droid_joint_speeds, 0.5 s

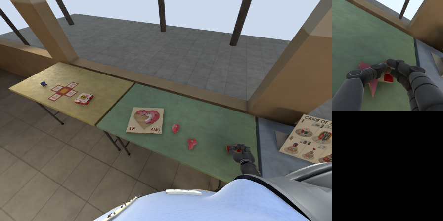R joints -11 75 -71 128 80 -50 117, 388 -577 56, 68 -44 -58, -31 -90 31, 2, tips 0 -14 176, 15 5 175, -15 16 179. Torso joints 849. Base. Head -10 50. Camera 128 -23 881, 63 -10 -77, -17 -99 -1

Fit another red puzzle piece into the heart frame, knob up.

[-0.26, 0.06, 0.29, 0.14, 0.02, -0.01, -0.10, 1.00, 0.000, -0.002, 0.002, 0.000, 0.000, 0.000, 0.000, 0.000, 0.000, 0.000, 0.000, 0.000, 0.000, 0.00, 0.00]
